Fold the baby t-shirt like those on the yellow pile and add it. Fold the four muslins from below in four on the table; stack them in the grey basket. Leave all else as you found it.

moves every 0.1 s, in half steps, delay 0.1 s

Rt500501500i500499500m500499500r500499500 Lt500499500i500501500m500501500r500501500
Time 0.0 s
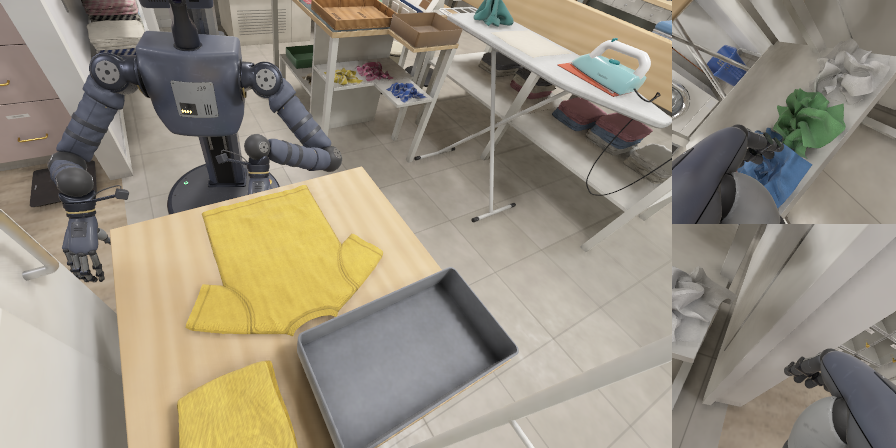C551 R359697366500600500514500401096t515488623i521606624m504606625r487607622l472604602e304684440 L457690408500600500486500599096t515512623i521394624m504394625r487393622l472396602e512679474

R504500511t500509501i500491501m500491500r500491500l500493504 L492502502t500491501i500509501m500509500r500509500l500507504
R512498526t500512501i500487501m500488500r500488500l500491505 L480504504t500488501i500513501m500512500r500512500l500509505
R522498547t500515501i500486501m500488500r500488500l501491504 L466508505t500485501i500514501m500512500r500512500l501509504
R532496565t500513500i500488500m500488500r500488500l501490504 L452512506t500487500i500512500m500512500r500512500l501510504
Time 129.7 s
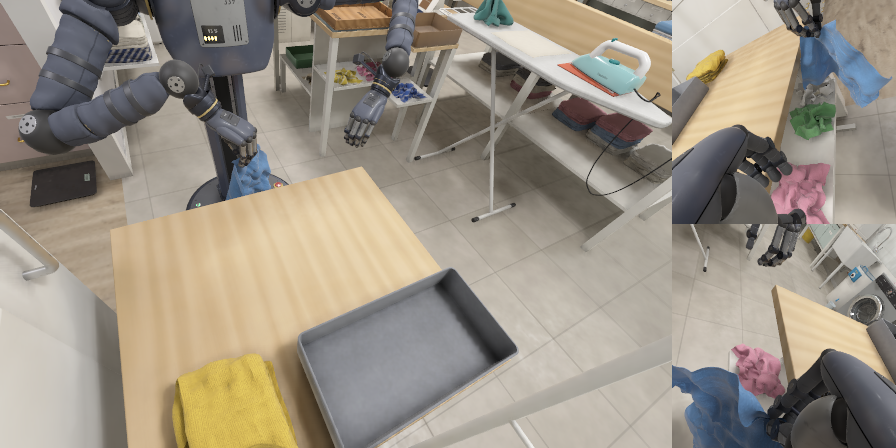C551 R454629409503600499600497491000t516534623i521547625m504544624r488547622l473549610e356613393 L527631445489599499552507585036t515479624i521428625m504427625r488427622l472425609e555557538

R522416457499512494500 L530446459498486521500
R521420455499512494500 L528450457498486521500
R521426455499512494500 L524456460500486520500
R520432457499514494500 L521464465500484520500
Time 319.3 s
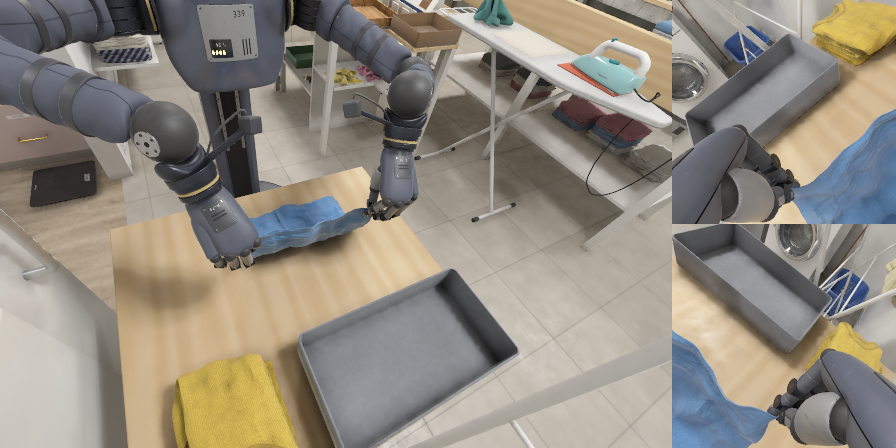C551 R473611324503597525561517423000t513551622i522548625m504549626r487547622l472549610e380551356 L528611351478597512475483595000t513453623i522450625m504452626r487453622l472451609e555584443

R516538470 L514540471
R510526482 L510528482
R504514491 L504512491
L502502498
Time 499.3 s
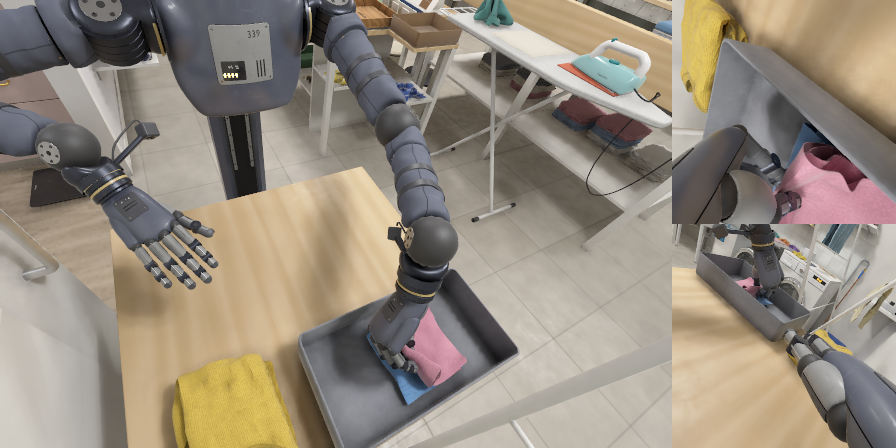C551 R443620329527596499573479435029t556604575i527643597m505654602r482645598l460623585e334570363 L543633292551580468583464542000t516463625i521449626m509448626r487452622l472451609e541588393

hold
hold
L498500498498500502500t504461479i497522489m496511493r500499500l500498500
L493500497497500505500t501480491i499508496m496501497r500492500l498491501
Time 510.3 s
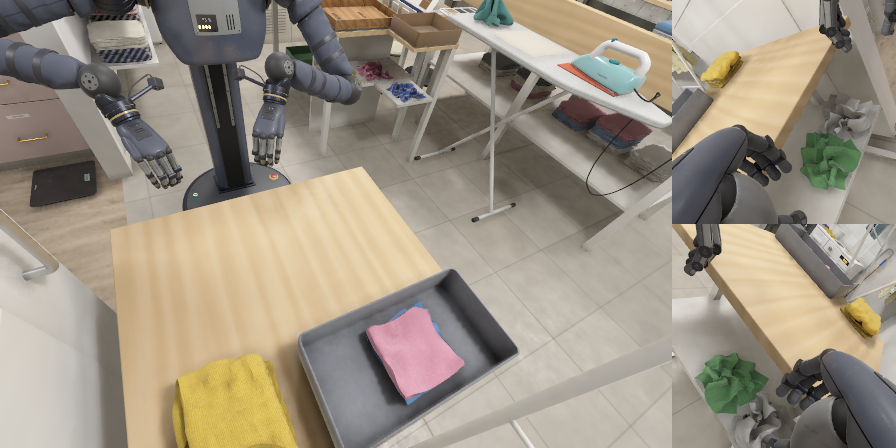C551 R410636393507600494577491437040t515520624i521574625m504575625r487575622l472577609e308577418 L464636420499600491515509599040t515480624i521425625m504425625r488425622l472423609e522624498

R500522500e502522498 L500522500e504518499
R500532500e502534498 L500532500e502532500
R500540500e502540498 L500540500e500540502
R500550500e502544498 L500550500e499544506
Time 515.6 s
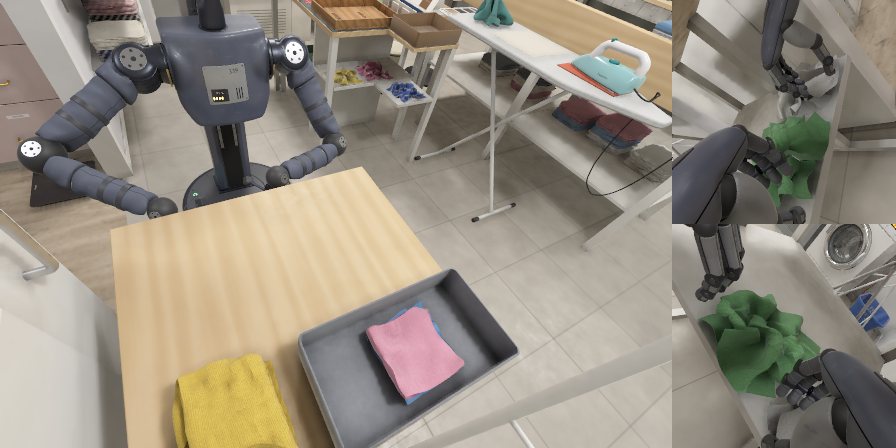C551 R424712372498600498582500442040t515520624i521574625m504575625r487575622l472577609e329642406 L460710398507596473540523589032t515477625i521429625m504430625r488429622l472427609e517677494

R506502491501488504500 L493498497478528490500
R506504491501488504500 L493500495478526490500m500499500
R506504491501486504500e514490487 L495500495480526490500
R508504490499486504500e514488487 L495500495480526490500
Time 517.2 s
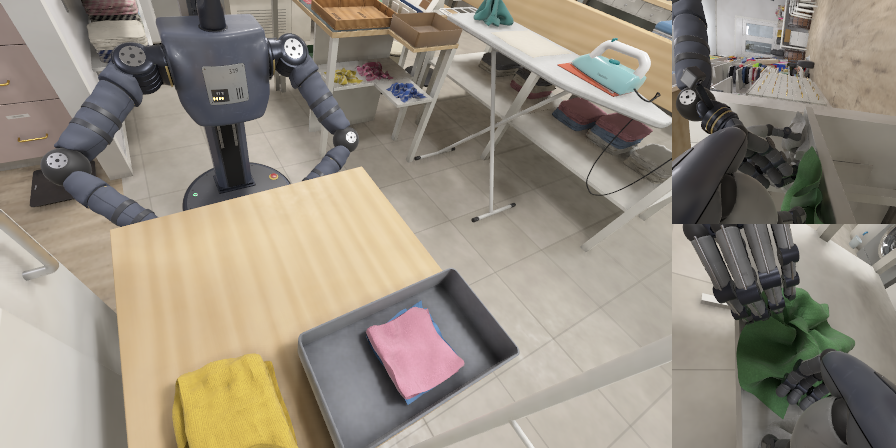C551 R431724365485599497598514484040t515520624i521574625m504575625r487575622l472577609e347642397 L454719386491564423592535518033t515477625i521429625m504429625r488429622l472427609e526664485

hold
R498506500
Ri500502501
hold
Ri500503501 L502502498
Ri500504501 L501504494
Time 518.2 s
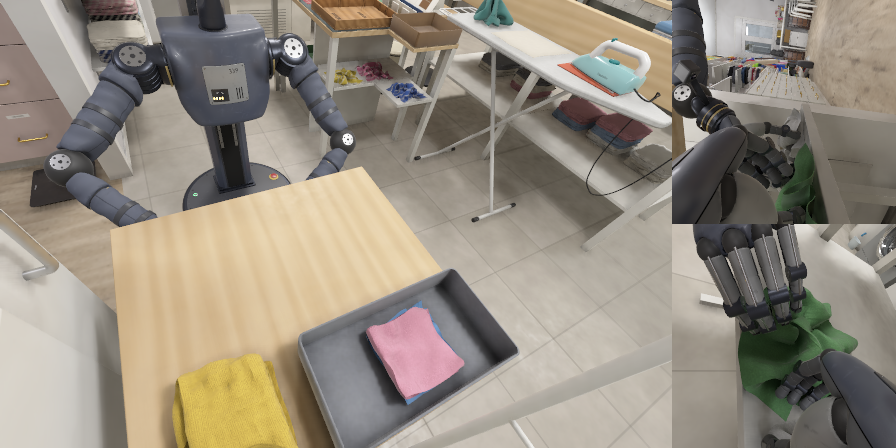C551 R431725365486599497598514484039t515520624i521572625m504574625r487575622l472577609e348644398 L454721383491564423592535519033t515477625i521429625m504429625r488429622l472427609e523665482

Ri500506501 L498510488
L498506492
L501504496
Ri500507501 L500502498
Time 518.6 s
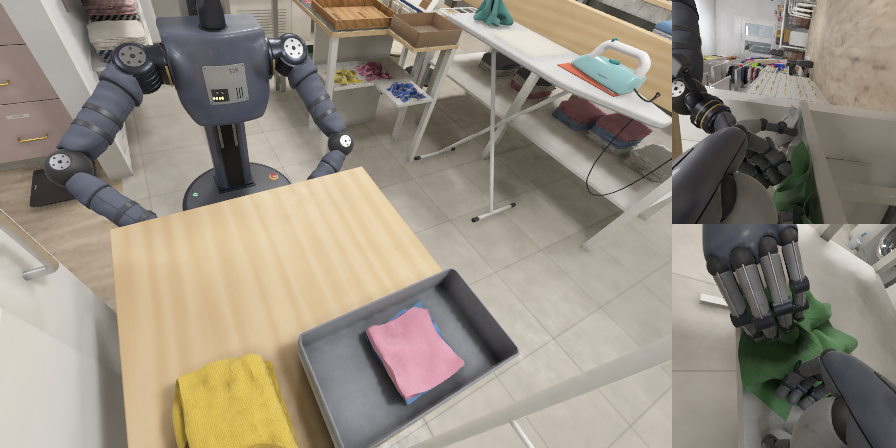C551 R431725365486599497598514484039t515520624i521573625m504574625r487575622l472577609e347644398 L454723381491564423592535519033t515477625i521429625m504429625r488429622l472427609e521665480

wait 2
Ri500508501 Lt500498500m500501500r500503500l500501500
Lt500494500i500503500m500505500r500506500l500505500
hold
Lt500495500i500503500m500505500r500506500l500505500
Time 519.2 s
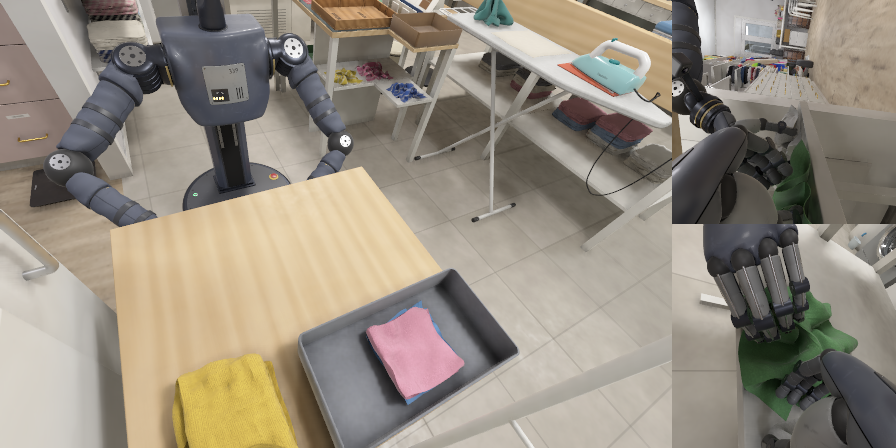C551 R431725365486599497598514484039t515520624i521573625m504574625r487575622l472577609e347644398 L453723381491564423592535519030t515475625i521430625m504431625r488432622l472429609e521665480

Ri500509500 Lt500495500i500503500m500505500r500506500l500506500
Li500503500m500505500r500506500l500506500
Lt500495500i500503501m500505500r500506499l500506500
Ri500508501 Lt499495500i500503500m500505500r500506499l500506500
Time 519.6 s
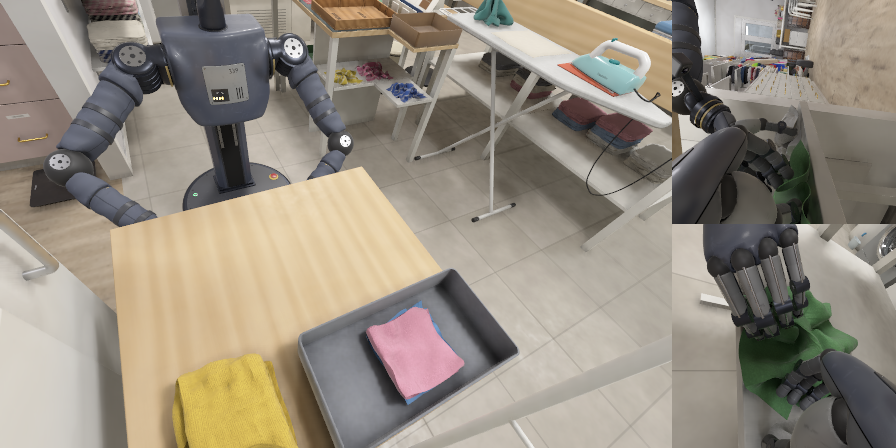C551 R431725365486599497598514484040t515520624i521575625m504574625r487575622l472577609e347644398 L453723381491564423592535519018t516468625i521434625m504438625r488440622l472436609e521665480

Lt499495500i500505500m500505500r500505500l500506500
Lt500495500i500506500m500505500r500504500l501506500
Ri501507501 Lt500495500m500505500r500504500l501505500
Lt500495500i500505500m500505500r500505500l500506500
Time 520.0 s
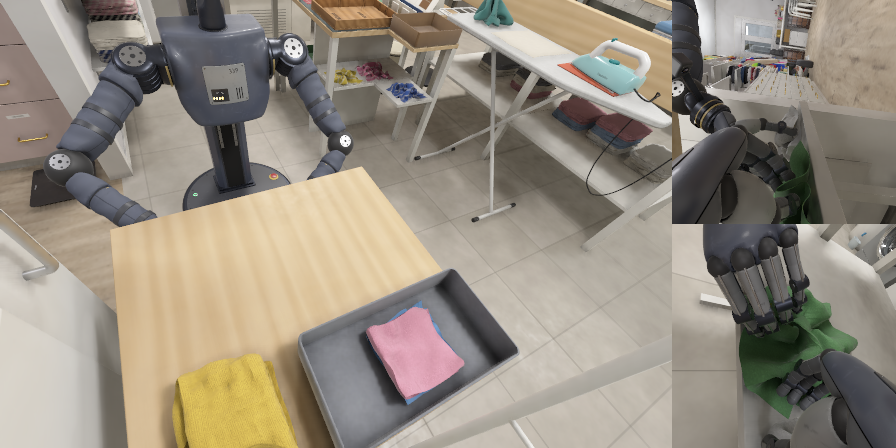C551 R431725365486599497598514484040t515520624i521575625m504574625r487575622l472577609e347644398 L453723381491564423592535519006t515463625i521439625m504444625r488446622l472444610e521665480

Ri501506501 Lt500494500i500506500m500505500r500505500l500506500
Lt500494500i500506500m500506500r500504500
R500506500500498502500 Lt500493499i500507499m500506499
Lt500497498i500508498
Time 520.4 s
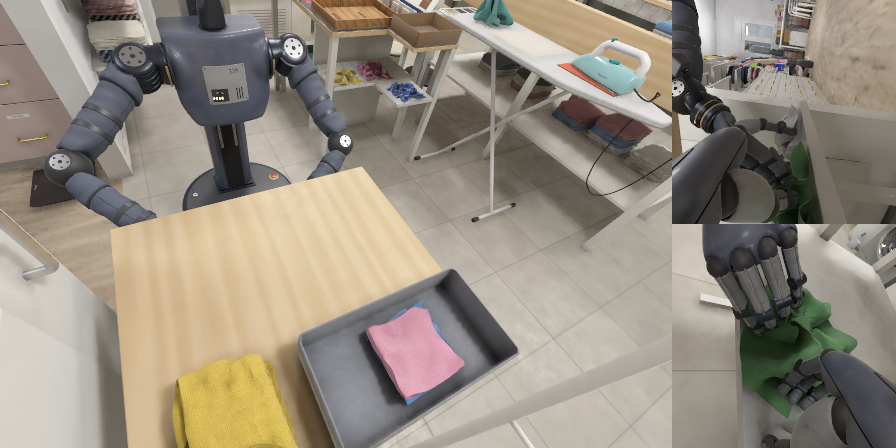C551 R431725365486599497598513484040t515519624i521575625m504574625r487575622l472577609e347644398 L453723381491564423592535519000t515460626i521444626m504448627r488452622l472451610e521665480

Ri500506501 Li500509498
Lt502481494i499509496m501507496
Lt504464486i498515493m501510494
Ri500506501 Lt506451475i498522488m502514492
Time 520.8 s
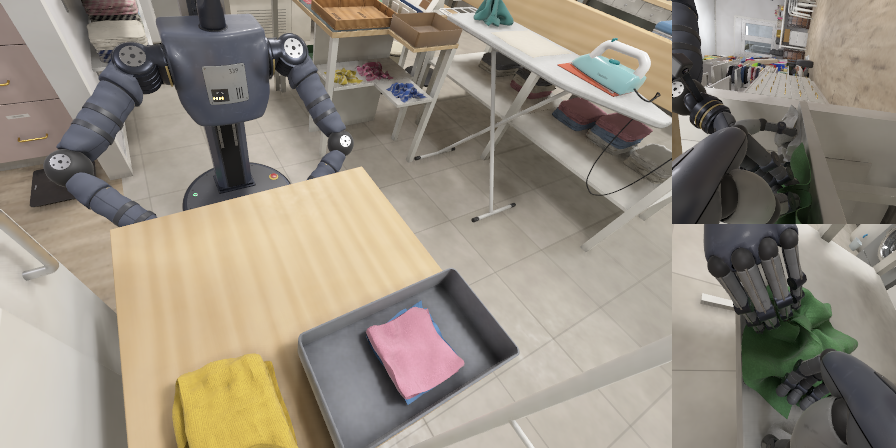C551 R431725365486599497598514485040t515519624i521575625m504574625r487575622l472577609e348644398 L453723381491564423592535519000t514463626i521448626m503450627r488453622l472451610e521665480

Lt507452473i498525487
hold
R498508500i501506501
Lt506457475
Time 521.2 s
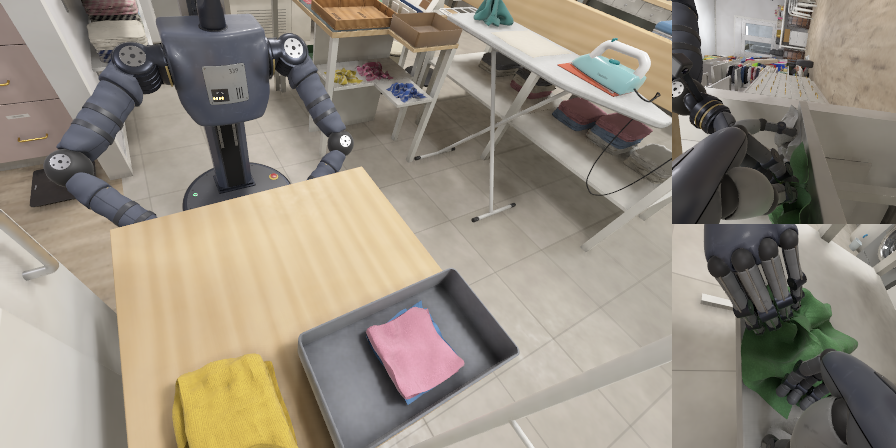C551 R431725365486599497598514485040t515519624i521575626m504574625r487575622l472577609e348643398 L453723381491564423592535519000t515454625i522445626m502448627r488453622l472451610e521665480

Li496526488
hold
Ri500505500
Li496527487
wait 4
Ri500505501
hold
hold
hold
L502496502505494503500
L505492505507488505500
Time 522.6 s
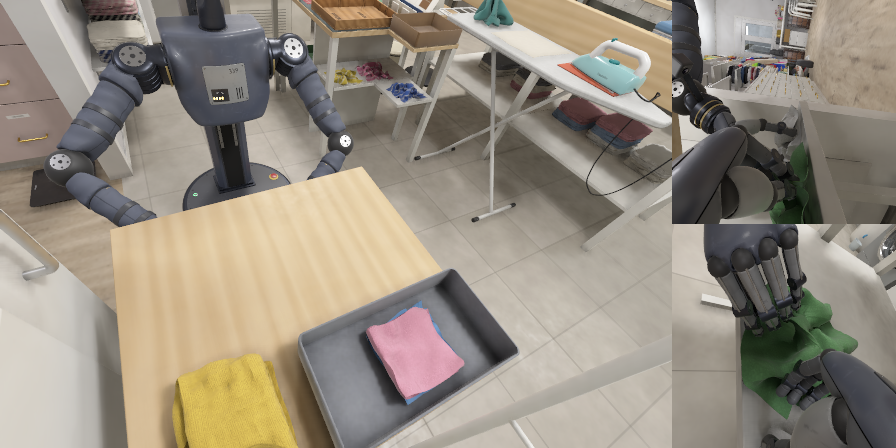C551 R431725365486599497598513485040t515519624i521574626m504574625r487575622l472577609e348644398 L453723381491564423592536519000t515452624i523444627m502448627r488453622l472451610e521665480

L506488509512480508500
L508484511515474511500
L511482514517472513500
L511482516517474513500
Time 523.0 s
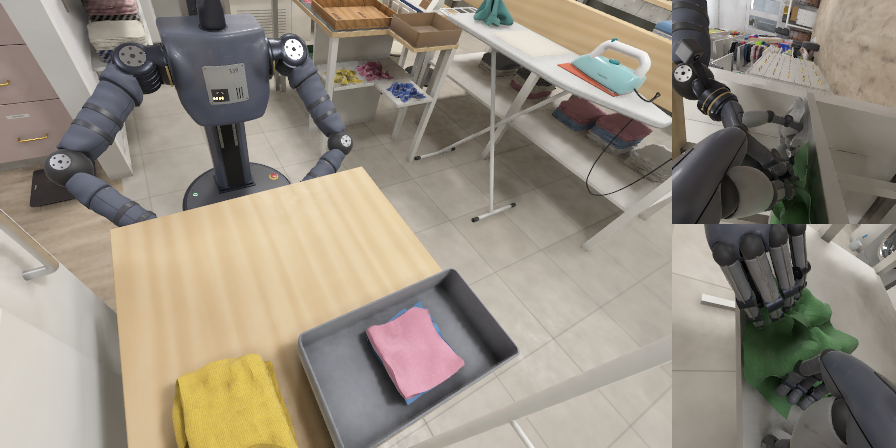C551 R431725365486599497598513485040t515519624i521574626m504574625r487575622l472577609e348644398 L455720383497569428586539534000t515452624i523444627m502448627r488453622l472451610e521669486

L511484516515474513500
L511486516513472514500
L512488518509472514500
L514488518503470516500
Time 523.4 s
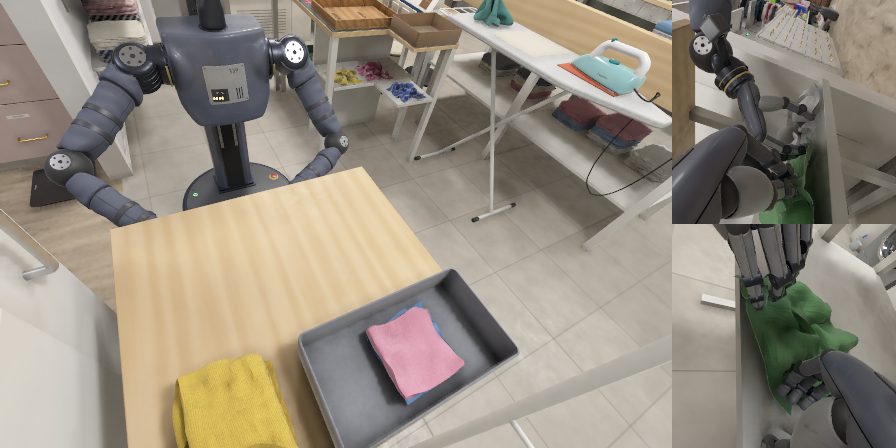C551 R431725365486599497598513485040t515519624i521575626m504574625r487575622l472577609e348644398 L458717387503577437573542554000t515452624i523443627m502448627r488453622l472451610e518677495

Ri500503500 L516488519502470518500
L517488523502470518500
Ri499499500 L519488525503470516500
Ri499497500 L517488525503470516500
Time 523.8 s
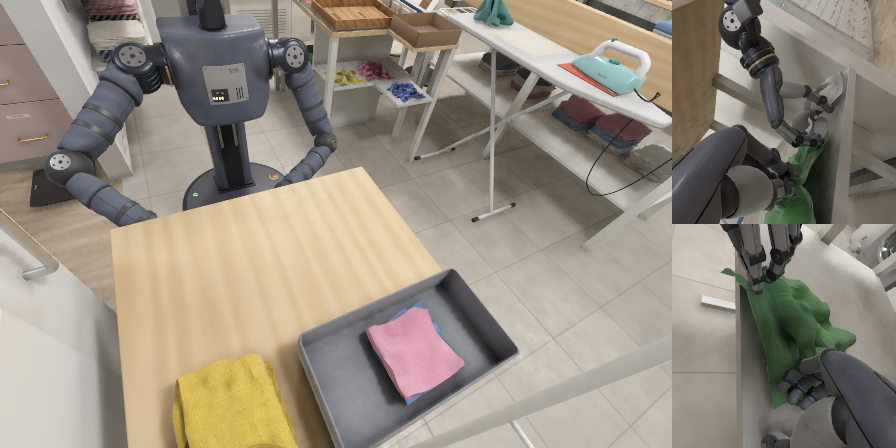C551 R432725365487599497598513486043t515519624i522580626m504574625r487575622l472577609e348644398 L461715391506579440553549569000t516450624i523442627m502448627r488453622l472451610e507686507

Ri498495500 L519488525501470516500t505462476
Ri497491499 L520490527501472516500
Ri498492499 L515492521503478514500
Ri498492499 L513494516502484508500t504464477
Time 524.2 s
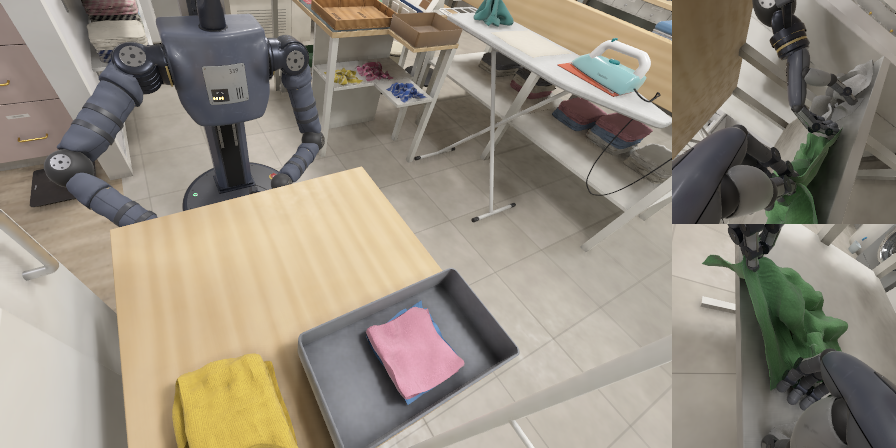C551 R432725366487599497598513486043t515519624i522580626m504574625r487575622l472577609e348644398 L464713396508581443531553579000t517448623i524440628m503450627r488453622l472451610e495692518

Ri499495500 L504496507501492504500
hold
L500500498
Ri500499500
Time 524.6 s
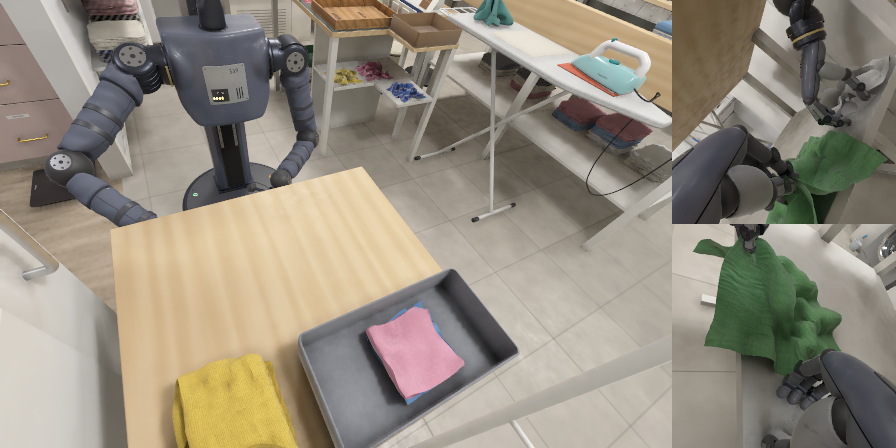C551 R432725365486599497598513485039t515519624i520573625m504574625r487575622l472577609e348644398 L466712399509583444522553582000t517448623i524440628m503451627r488453622l472451610e490693522

hold
Ri501500500
R496506501
Ri501501501e495524513
Re493544524
Re495548526
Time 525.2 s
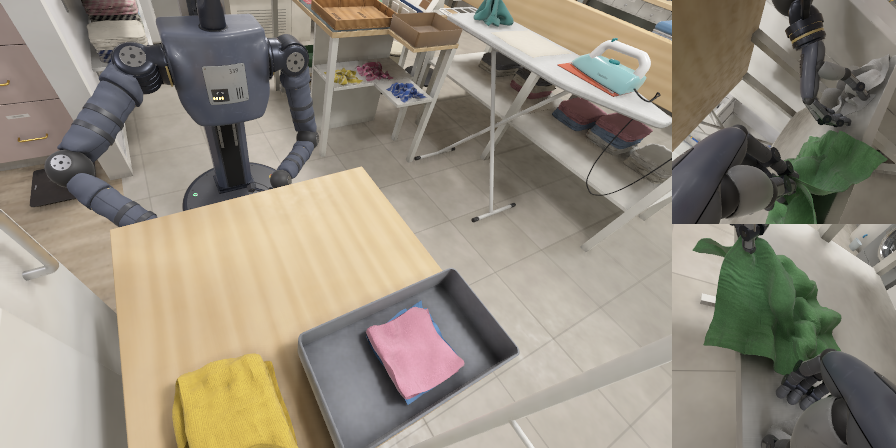C551 R432725365486599497598513485039t515519624i521573625m504574625r487575622l472577609e347645399 L466712399509583444523553582000t517448623i524440628m503451627r488453622l472451610e490693521

Ri501501500e497548527
Ri501502500e502548528
Re504548530
Re506548531
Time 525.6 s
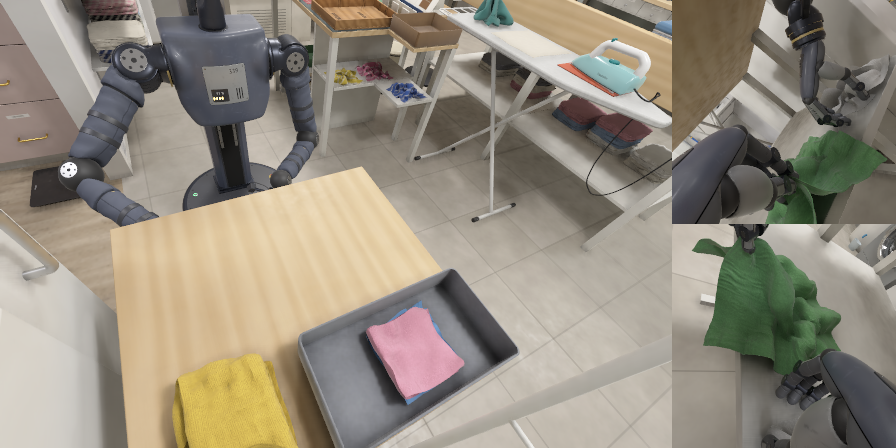C551 R432725365486599497598513485039t515519624i521573625m504574625r487575622l472577609e347655404 L466712399509583444523553582000t517448623i524440628m503451627r488453622l472451610e490693521

R498506502e511548532
Re515548534
Ri500503501e517548535
Re522546536
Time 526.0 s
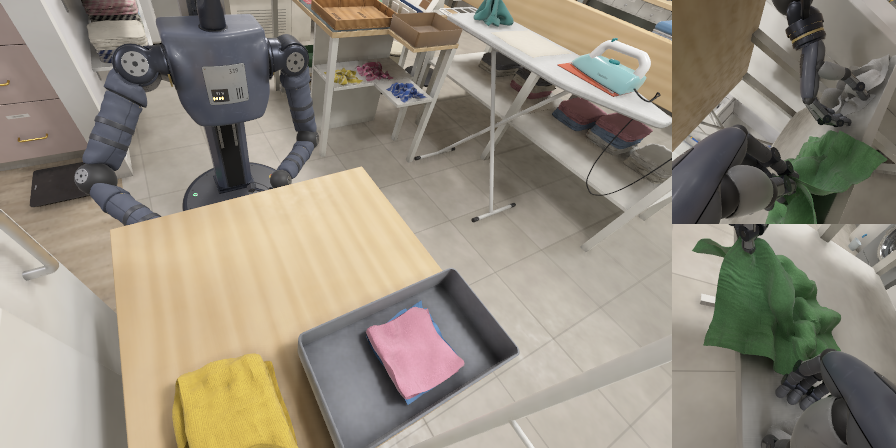C551 R431725365486599497598513485039t515519624i521573625m504574625r487575622l472577609e349665411 L466712399509583444523553582000t517448623i524440628m503451627r488453622l472451610e490693521

Re526544538
Ri500504500e530544539
R498506500e535542540
Re539540541
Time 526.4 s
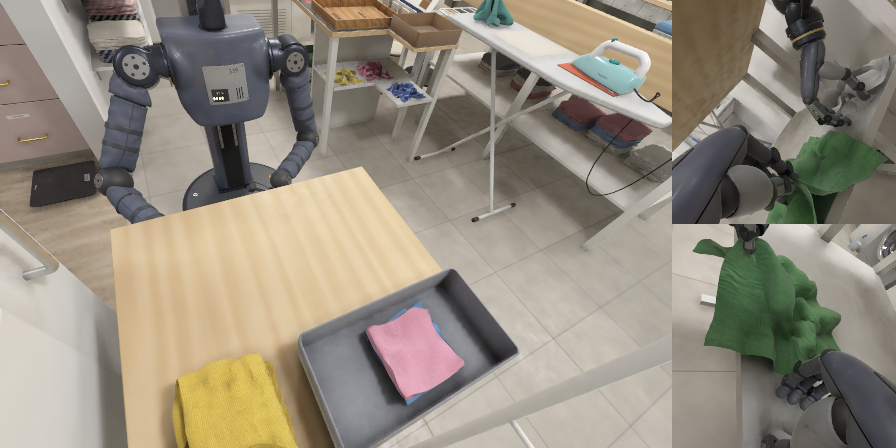C551 R431725365486599497598513485039t515519624i521573625m504574625r487575622l472577609e354674418 L466712399509582444523553582000t517448623i524440628m503451627r488453622l472451610e490693521

Ri501504501e543536540
R496500503498502500500e536530535
R495486505499508494500i500505501e512520528
R493474507498512488500e489514527
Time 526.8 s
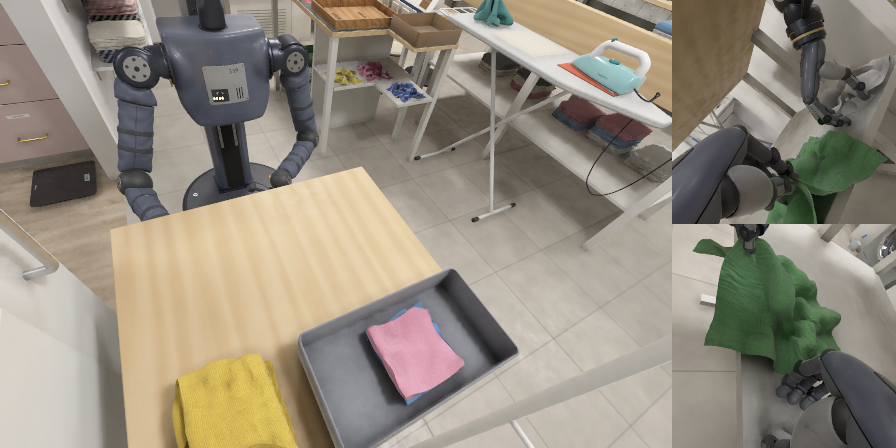C551 R431725365486599497598513485040t515519624i521574625m504574625r487575622l472577609e362682426 L466712399509583444523553582000t517448623i524440628m503451627r488453622l472451610e490693521

R490464512496518480500i500499500
R490470520495520475500i500497499
R492484528492520473500
R493498534490520473500
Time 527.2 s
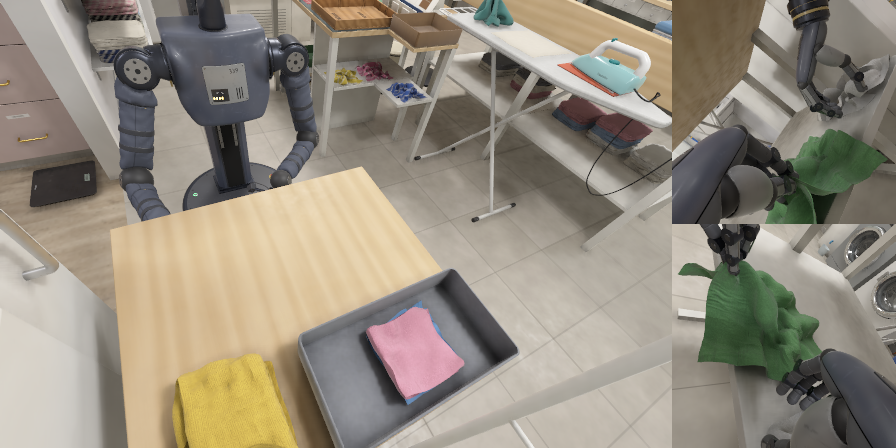C551 R430719368500600495596499473041t515519624i521576626m504574625r487575622l472577609e358686434 L466712399509583444523553582000t517448623i524440628m503451627r488453622l472451610e490693521

R492504538490520471500
R492504542490520471500
R497504546488520474500
R499506547488520474500
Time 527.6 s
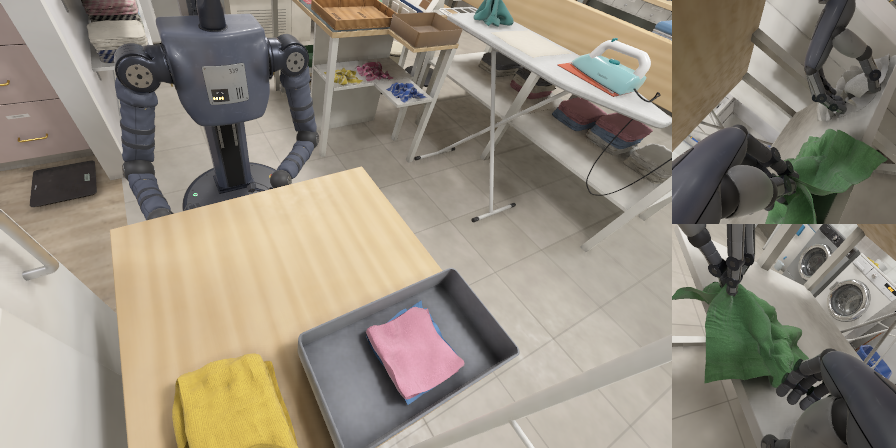C551 R429719376519597487589477460040t515519624i521575625m504574625r487575622l472577609e351691452 L466712399509583444523553582000t517448623i524440628m503451627r488453622l472451610e490693521

R501506545490520471500
R502508540488520474500
R505510536485520475500e487496576
R507512533481518477500e478490560
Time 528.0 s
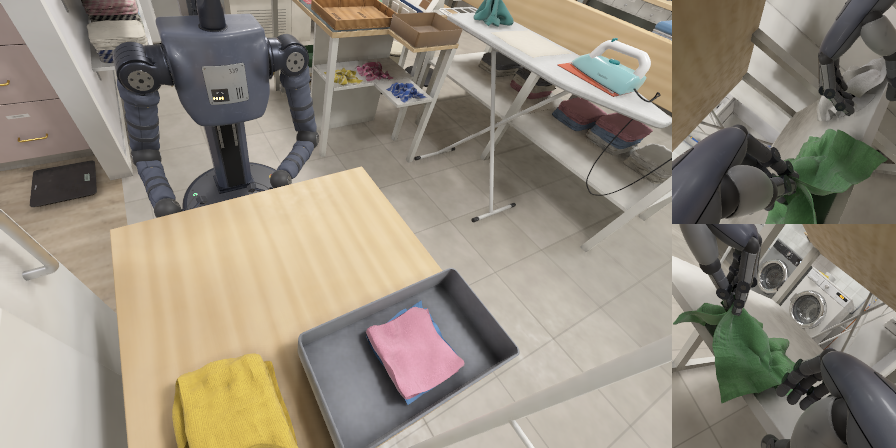C551 R430720385535590475575457450040t515519624i521575625m504574625r487575622l472577609e349693472 L466712399509583444523553582000t517448623i524440628m503451627r488453622l472451610e490693521

R509516533479518478500e480488551
R513518532479520478500e481488539
R515522532479520478500e475490515
R516524529479518478500
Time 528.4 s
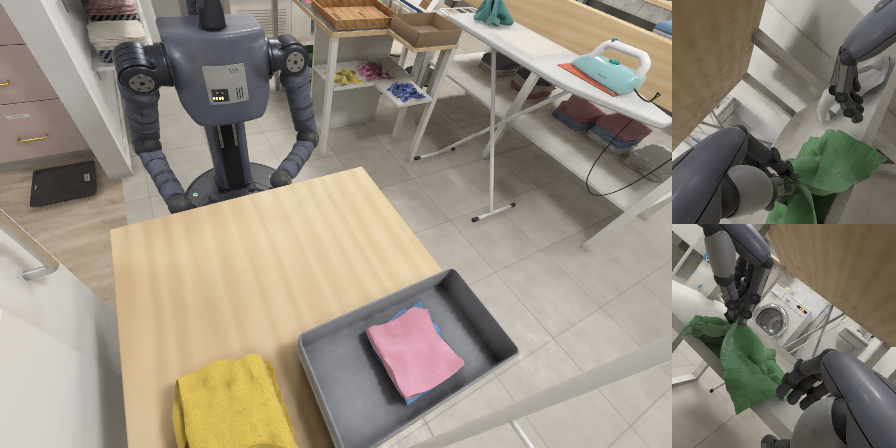C551 R432723391545578457559438448040t515519624i521575625m504574625r487575622l472577609e345690483 L466712399509583444523553582000t517448623i524440628m503451627r488453622l472451610e490693521

R515526525479520480500
R519524521479520480500
R523522514478518480500 L500500500
R530520498480514482500
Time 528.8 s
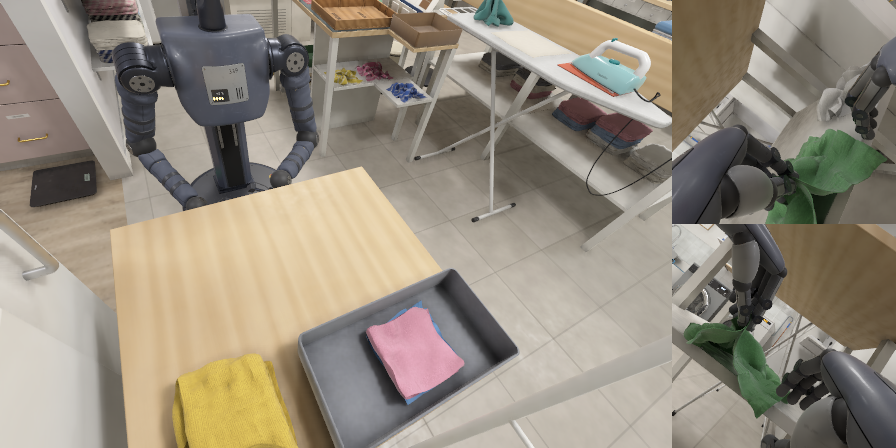C551 R436727396548563440541423452040t515519624i521575625m504574625r487575622l472577609e342690481 L466712399509583444523553582000t517448623i524440628m503451627r488453622l472451610e490693521

R539514472485510487500
R540508455491506494500
R530502459e532508457
R517500472e514504469
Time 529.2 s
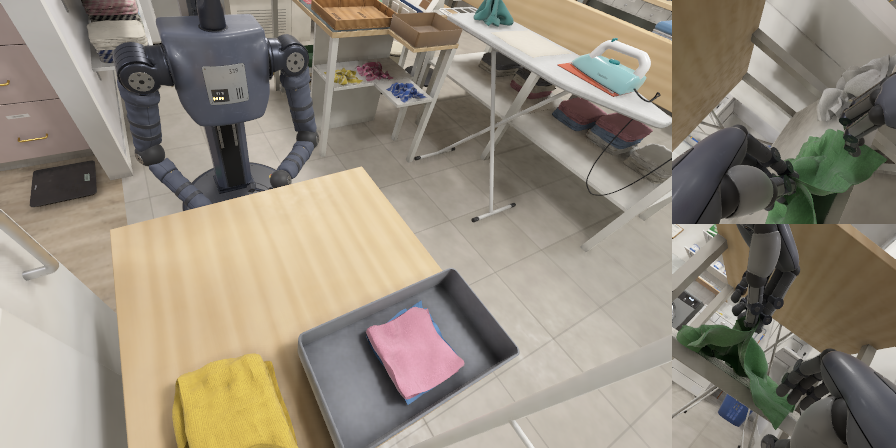C551 R444730392549551429529414459040t515519624i521575625m504574625r487575622l472577609e352693474 L466712399509583444523553582000t517448623i524440628m503451627r488453622l472451610e490693521

R505500487500500500500
R502500498
hold
hold
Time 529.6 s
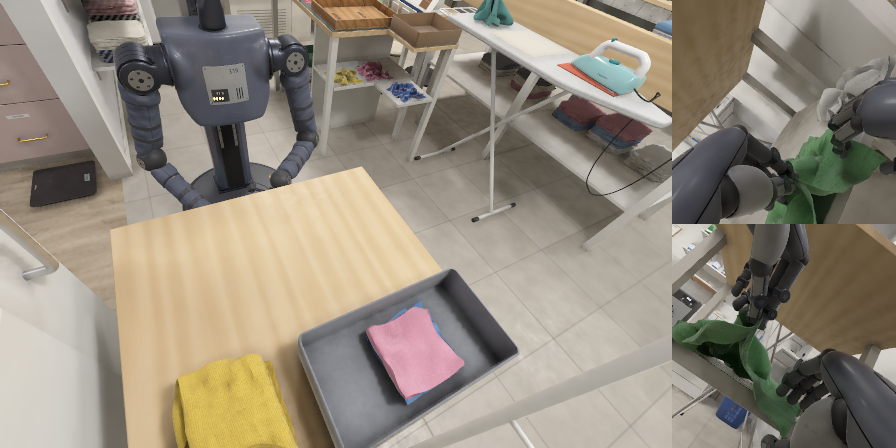C551 R446730388549550429529414459040t515519624i521575625m504574625r487575622l472577609e354694470 L466712399509583444523553582000t517448623i524440628m503451627r488453622l472451610e490694521

Rt500505500i500496500m500495500r500495500l500496500
hold
Ri500496500m500495500r500495500l500496500
Rt500504500i500496500m500495500r500495500l500495500
Ri500496500m500495500r500495500l500495500
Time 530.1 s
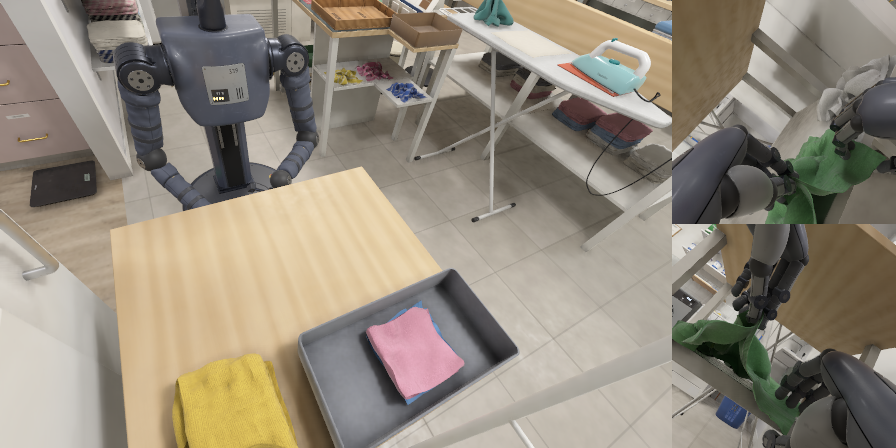C551 R446730388549550429529414459030t515524624i521570625m504569625r487570622l472573609e354694470 L466712399509583444523553582000t517448623i524440628m503451627r488453622l472451610e490693521

Rt500504500i500496500m500495500r500495500l500495500
Rt500504500i500496500m500495500r500495500l500495500
Rt500504500i500496500m500495500r500495500l500495500
Rt500504500i500496500m500495500r500495500l500494500
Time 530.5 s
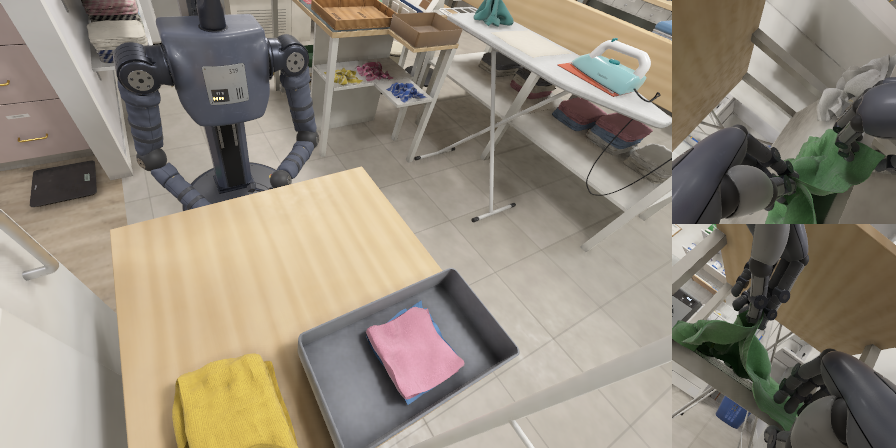C551 R446730388549550429529414459020t515529624i521565625m504562625r487563622l472566609e354694470 L466712399509583444523553582000t517448623i524440628m503451627r488453622l472451610e490693521

Rt500504500i500496500m500495500r500495500l500494500
Rt500504500i500496500m500495500r500495500l500494500
Rt500504500i500496500m500495500r500495500l500494500
Rt500504500i500496500m500495500r500494500l501494500
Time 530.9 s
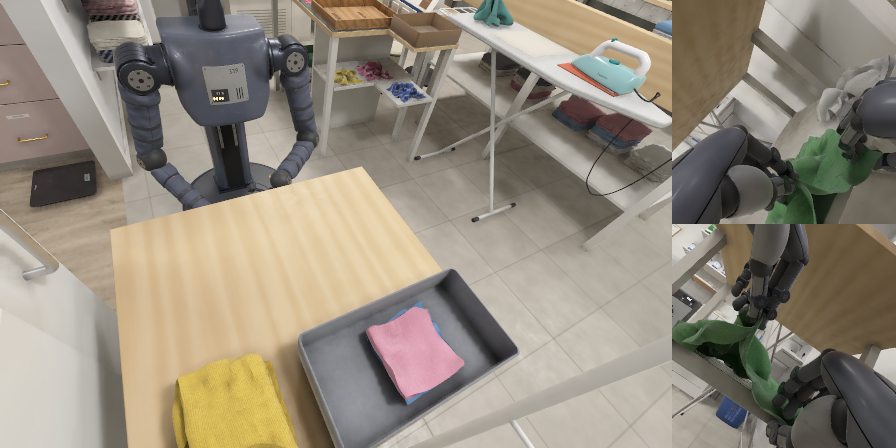C551 R446730388549550429529414459009t515533624i521560625m504556625r487557622l472558609e354694470 L466712399509583444523553582000t517448623i524440628m503451627r488453622l472451610e490693521

Rt500505500i500496500m500495500r500494500l501494500
Rt499505500i500496500m500495500r500494500l500494500
Rt499505500i500496500m500495500r500495500l500495500
Rt500505500i500495500m500496500
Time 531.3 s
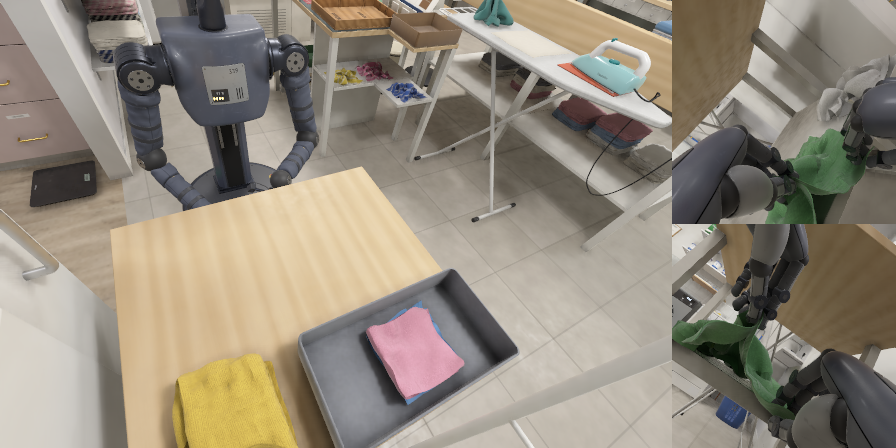C551 R446730388549550429529414459000t515539625i521555625m504550626r487549622l472551610e354694470 L466712399509583444523553582000t517448623i524440628m503451627r488453622l472451610e490693521

Rt500506500i500495500
Rt500507499i500495499
Rt500506499i500495499
Rt501517494i499491497m501493497
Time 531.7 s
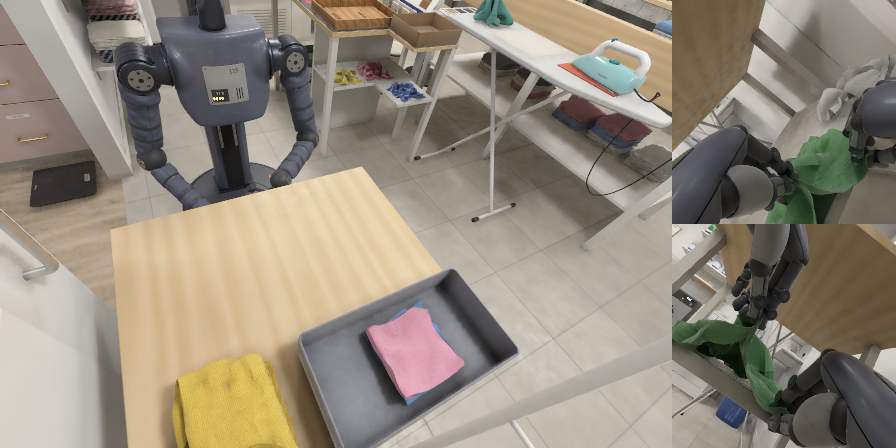C551 R446730388549550429529414459000t515539626i522553626m504550627r487547622l472549610e354694470 L466712399509583444523553582000t517448623i524440628m503451627r488453622l472451610e490693521

Rt503532485i498483492m501489494
Rt506545473i497475487m502486491
Rt506543474
R500498500m503488493
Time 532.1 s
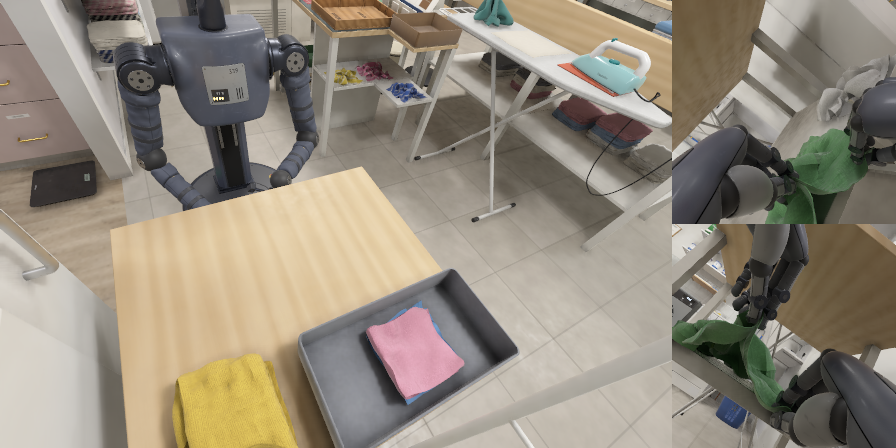C551 R446730388549550429529414459000t515544624i520553626m502547625r487547622l472549610e354694470 L466712399509583444523553582000t517448623i524440628m503451627r488453622l472451610e490693521

Rt506539476m503490494
R500496502
R498496502
R498496502
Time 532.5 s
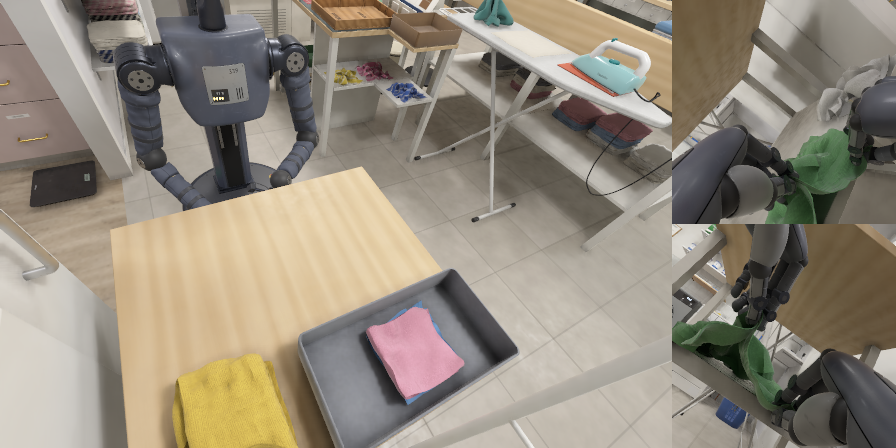C551 R446730388549550429529414459000t515546624i521553626m503546625r487547622l472549610e354694470 L466712399509583444523553582000t517448623i524440628m503451627r488453622l472451610e490693521

R496498503
R497498505
hold
R498500502
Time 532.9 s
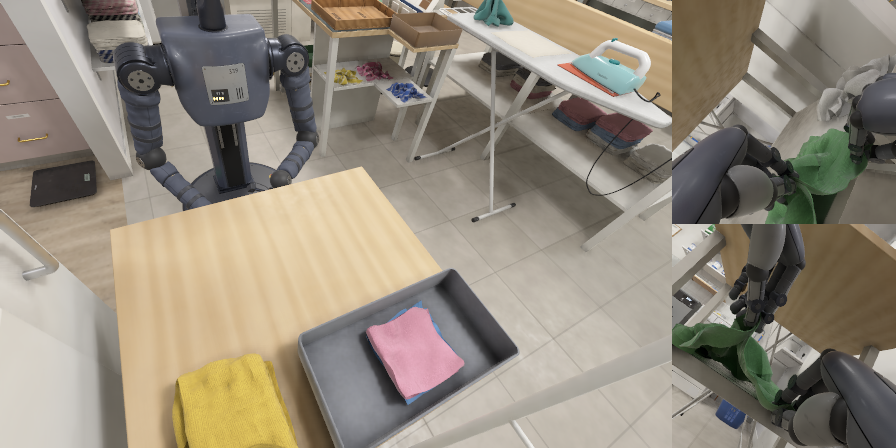C551 R445729389549550429529414459000t515546624i521553626m503546625r487547622l472549610e353694471 L466712399509583444523553582000t517448623i524440628m503451627r488453622l472451610e490693521

R498500502
R499500504
R499502504
R498502502
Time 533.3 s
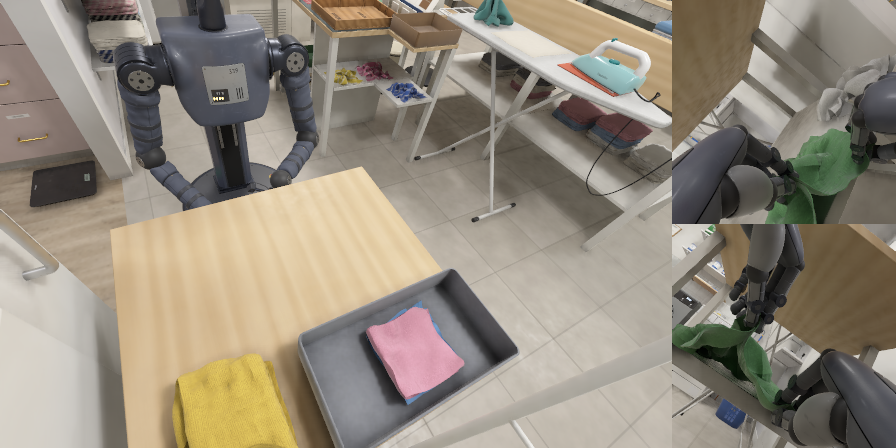C551 R445729389549550429529414459000t515546624i521553626m503546625r487547622l472549610e352694471 L466712399509583444523553582000t517448623i524440628m503451627r488453622l472451610e490693521

R498502500
hold
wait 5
L502504498
L505508495
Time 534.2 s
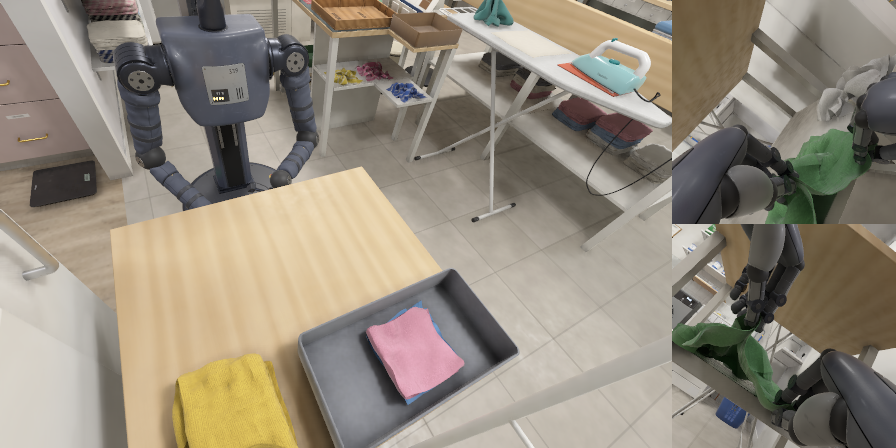C551 R445730390549550429529414459000t515546624i521553626m503546625r487547622l472549610e352693471 L466712399509583444523553582000t517448623i524440628m503451627r488453622l472451610e490693521

L509512492502500500500
L511516492
L512518489504500499500
L510516490
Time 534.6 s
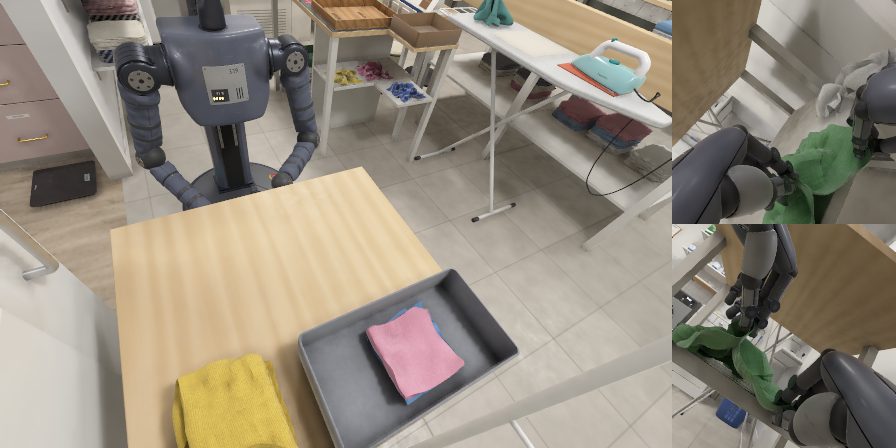C551 R445730390549550429529414459000t515546624i521553626m503546625r487547622l472549610e352693471 L468715397510583445523552582000t517448623i524440628m503451627r488453622l472451610e491693520

L509514492502500500500
L505510495502500500500
hold
hold
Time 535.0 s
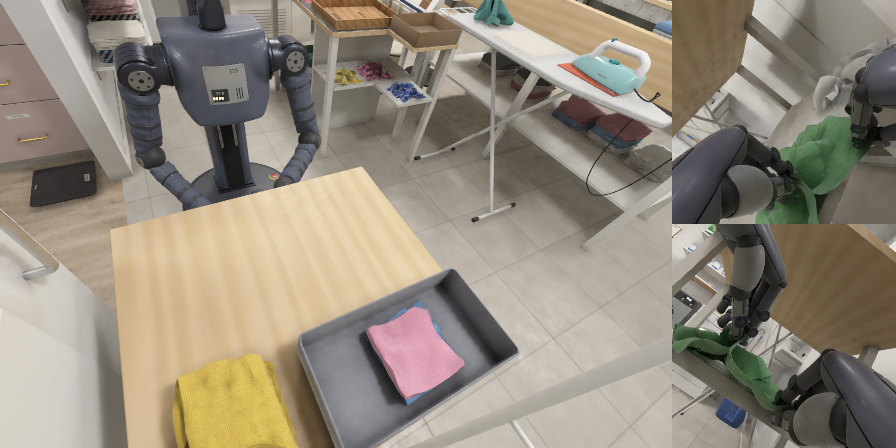C551 R445730390549550429529414459000t515546624i521553626m503546625r487547622l472549610e352693471 L470718395510584447523550583000t517448623i524440628m503451627r488453622l472451610e493693518

hold
Lt503469481i496528488m502510493r499498500l499497500
Lt500493495i497510496m501496498r499492500l497488501
L500498500t499521502i498492499m501485500r499474502l499478501
Lt499532502i499488498m502478500r499473501l501478500
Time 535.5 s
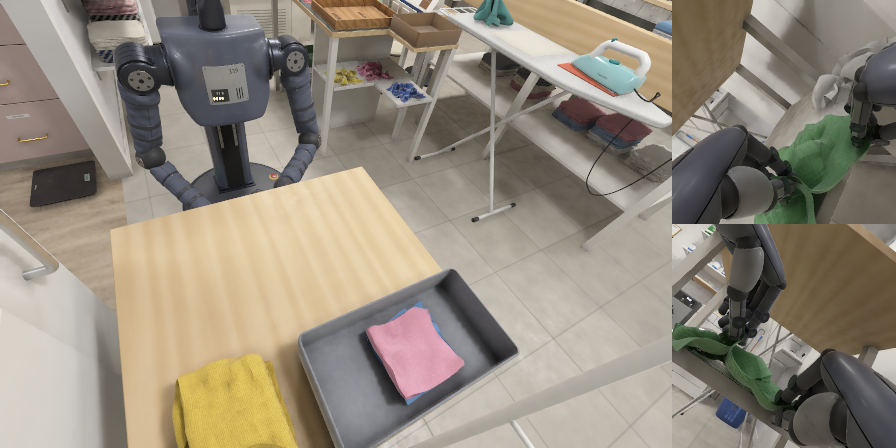C551 R445730390549550429529414459000t515546624i521553626m503546625r487547622l472549610e352693472 L470718395510584447523550584000t516449622i522438628m502448625r487447622l470444610e493693518

Lt498535501i499486497m502479499r501483499
Lt499519499i500491498m501488499l502493499
Lt500506500i500497500l501496499
hold
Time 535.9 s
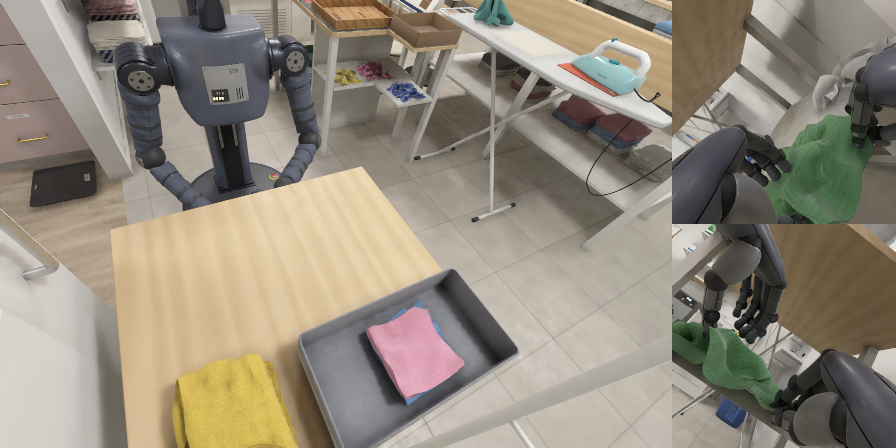C551 R445730390549550429529414459000t515546624i521553626m503546625r487547622l472549610e352693472 L470717395510584447523550584042t515482624i521425625m504425625r487425622l473425610e493693518

Lt500499500
L502500500t500499500m500500501
Lt500499500
Lm500501500
L500498502
hold
